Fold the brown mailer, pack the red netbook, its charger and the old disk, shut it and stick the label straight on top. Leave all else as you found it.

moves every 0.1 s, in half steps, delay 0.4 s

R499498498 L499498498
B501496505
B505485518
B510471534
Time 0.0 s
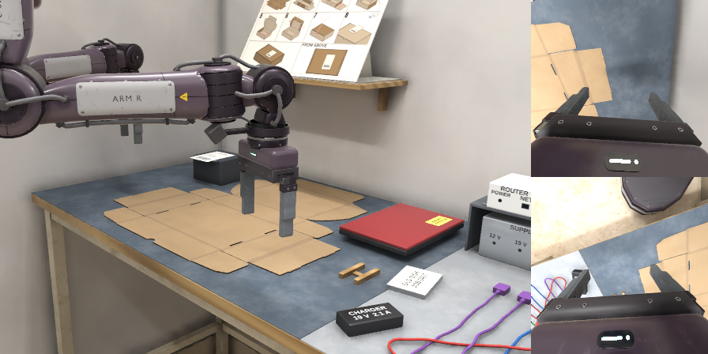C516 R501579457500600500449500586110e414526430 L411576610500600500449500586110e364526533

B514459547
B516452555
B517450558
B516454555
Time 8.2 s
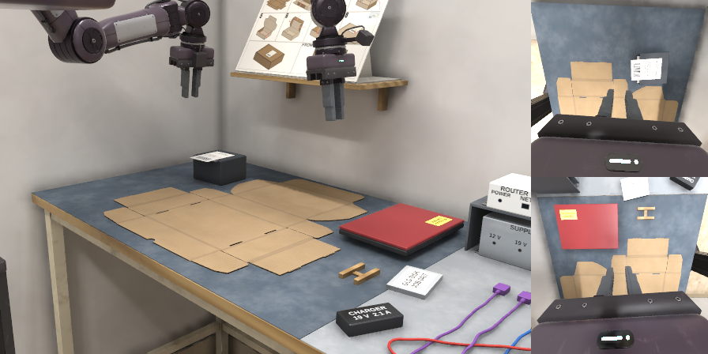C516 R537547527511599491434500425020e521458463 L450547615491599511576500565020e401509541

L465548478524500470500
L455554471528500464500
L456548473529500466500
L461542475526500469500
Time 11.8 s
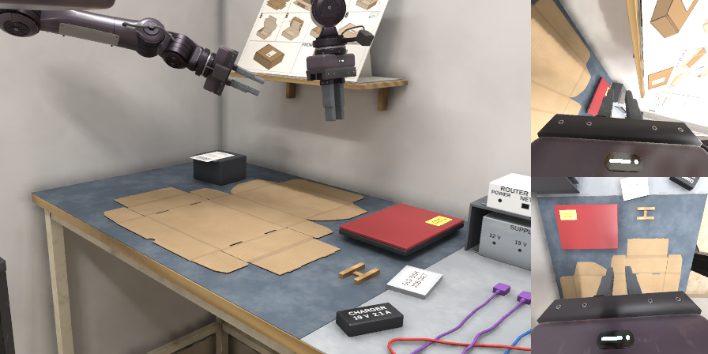C516 R537547527511599491434500425020e522458463 L497539587592540497540408492020e363491564

L455568502470492558500e559462521
L454558510477484564500e568460517
L448544522487476566500e572454515
L442526533496472567500e574452510
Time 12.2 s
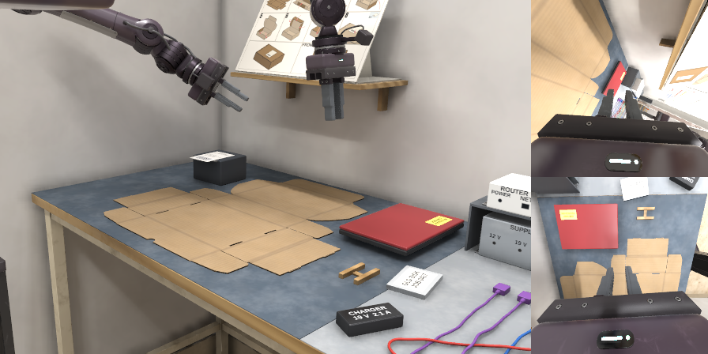C516 R537547527511599491434500425020e522458463 L486553586579558479560420507020e367480570

L441508544502470562500e574454506
L439490552509468557500e567454500
L439474556515468550500e563456500
L443462556518470542500e555456496
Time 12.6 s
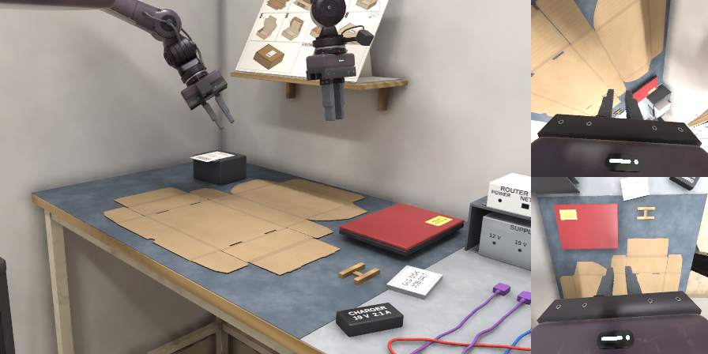C516 R537547527511599491434500425020e522458463 L474563591547586480587459528020e379471574

L448456552517472536500e552462494
L455454547518474532500e550468490
L462456538517478525500e542474491
L470462528514484518500
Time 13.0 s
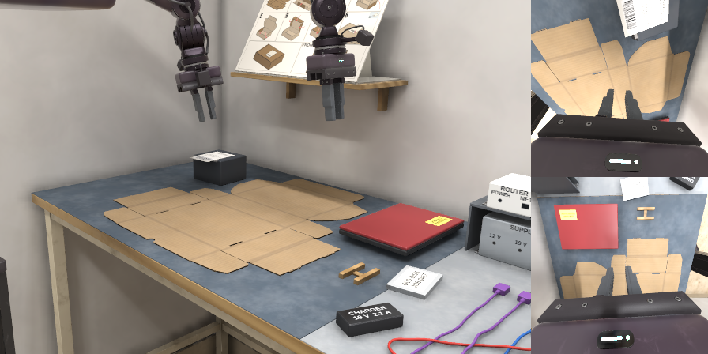C516 R537547527511599491434500425020e522458463 L461559604514599496587490549020e389460574

L479472517510488513500
L488484507
L494492500503498503500
hold
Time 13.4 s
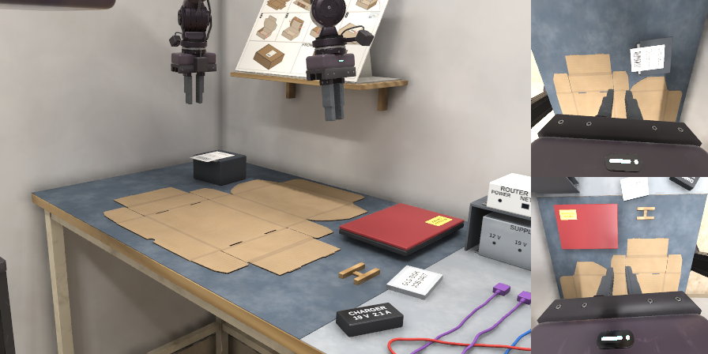C516 R537547527511599491434500425020e522458463 L452549614495600508578499562020e395453574

hold
hold
hold
L500500494
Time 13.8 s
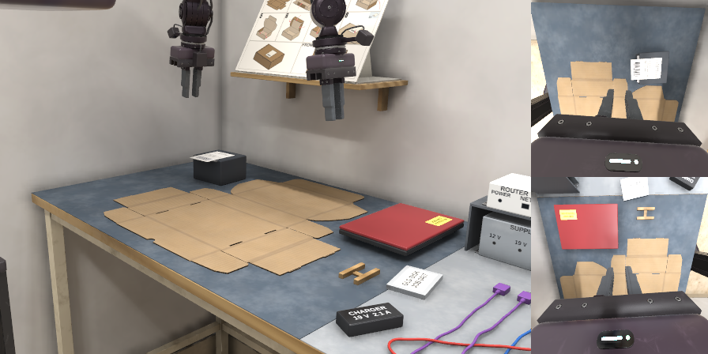C516 R537547527511599491434500425020e522458463 L451547615491599511576500565020e396452573

hold
L500498494
hold
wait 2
R498500496 L497500497
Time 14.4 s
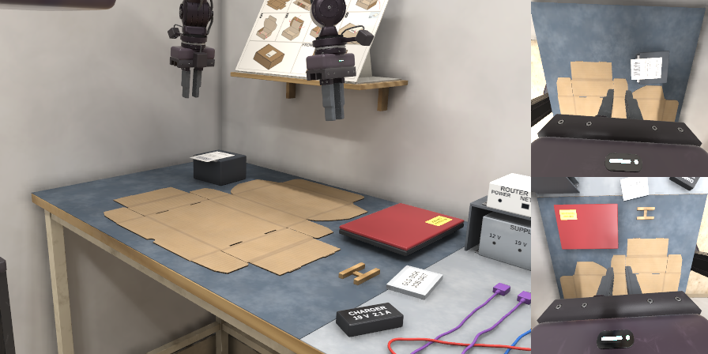C516 R537547527511599491434500425020e522458463 L451547615491599511576500565020e396452573

R498508496e494510511 L497508497e514512496
R498520496e493524509 L498520496e514524496
R498532496e495534509 L498530496e514536496
R498542496e495544509 L498540496e514546496
R499548498e493550509 L498548496e516552496
R499546498e493548509 L498546496e516550496
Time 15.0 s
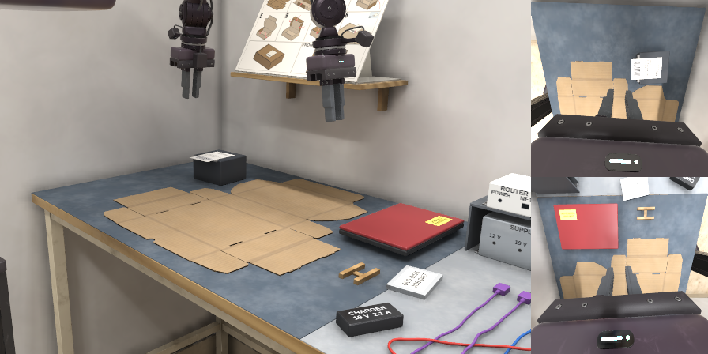C516 R537549527511599491434500425020e522460463 L451549615491599511576500565020e396455573

R498542496e495544509 L498540496e514546496
R498542494e495544509 L497540497e513548495
R498534494e495538509 L496534495e512542497
R498528496e495534509 L496528495e512534497
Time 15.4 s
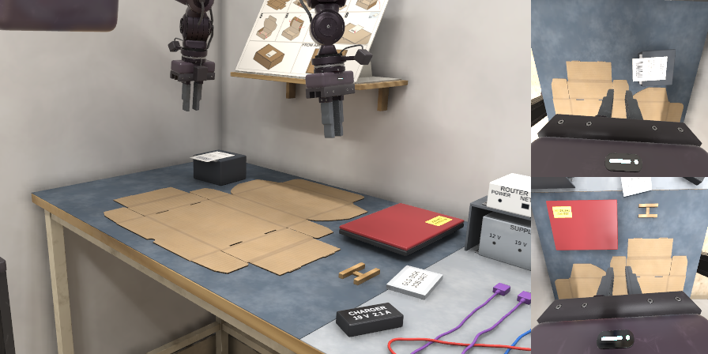C516 R537559527511599491434500425020e521470463 L451559615491599511576500565020e397464573

R498528496e495534509 L499528498e514536496
R498532496e495536509 L498532496e514540496
R498534496e495538509 L498532496e514540496
R498536496e495538509 L498534496e512540497
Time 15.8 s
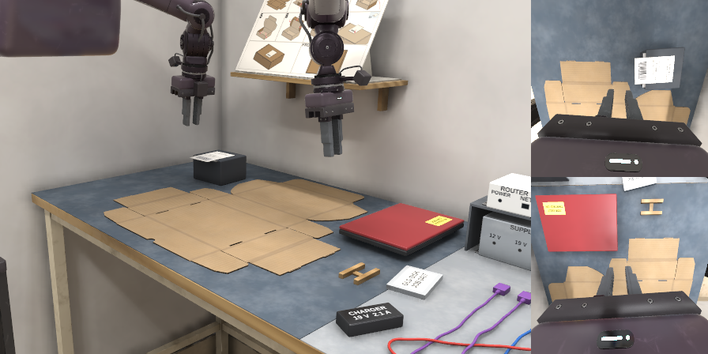C516 R537567527511599491434500425020e521478463 L451568615491599511576500565020e397472573

R498540496e495542509 L498538496e512544497
R497540499e493546509 L498542496e511548495
R497538499e493544509 L497538497e512546497
R498532496e495538509 L497532497e511540495
